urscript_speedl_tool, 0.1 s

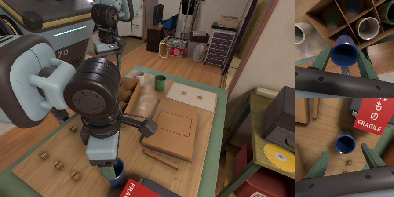R -72 340 182, 1 100 0, 6 0 -100, 74. L -147 322 585, -1 100 0, -84 0 -55, 59. Base. Camera 477, 2 64 77, 100 -4 0

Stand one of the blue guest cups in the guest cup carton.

speedl(in_tool([0.000, 0.000, 0.000, 0.00, 0.00, 0.00]), a=5) # right
rq_move(83) # right
speedl(in_tool([0.000, 0.001, 0.168, 0.00, 0.00, 0.00]), a=5) # left
rq_move(128) # left
set_base([0.000, 0.000, 0.00])
